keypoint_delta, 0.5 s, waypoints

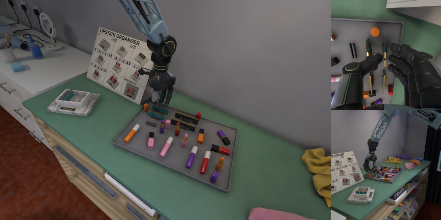R 13 507 658, 3 100 9, 40 -9 91, 12, tips 0 -19 176, 30 17 178, 0 17 178, -30 16 178. Camera 581, 5 65 76, 100 -8 0

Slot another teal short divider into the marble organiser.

R505508499500501497504500504t500500500i500500500m500500500r500501500
